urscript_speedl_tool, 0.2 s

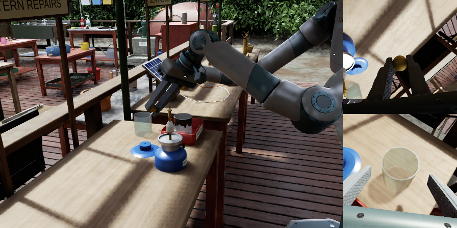R -107 521 1450, -68 72 -15, -22 0 98, 114. L -63 326 933, -59 79 19, -71 -39 -59, 27. Base. Camera 1442, -1 35 94, 100 2 0

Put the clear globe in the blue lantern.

speedl(in_tool([-0.003, 0.000, 0.163, 0.00, 0.00, 0.00]), a=5) # right
rq_move(37) # right
speedl(in_tool([0.000, 0.000, 0.000, 0.00, 0.00, 0.00]), a=5) # left
rq_move(254) # left
set_base([0.000, 0.000, 0.00])
